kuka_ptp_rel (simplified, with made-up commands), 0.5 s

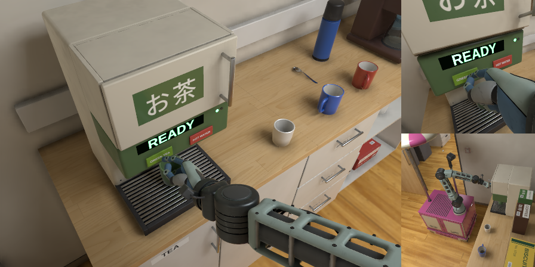R joints -2 -22 15 131 114 -11 -41, 707 85 238, 59 57 -57, 74 -66 10, 0, tips 28 65 79, 24 92 102, 4 34 54, -8 31 50, -18 32 46. Camera 303 262 823, 58 -40 -71, -58 -82 -1

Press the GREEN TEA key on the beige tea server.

PTP_REL {A1 0.64, A2 0.73, A3 0.38, A4 -0.53, A5 -1.05, A6 0.26, A7 0.94}
SET_index({index_x 0.0, index_y 1.3, index_z -0.1})
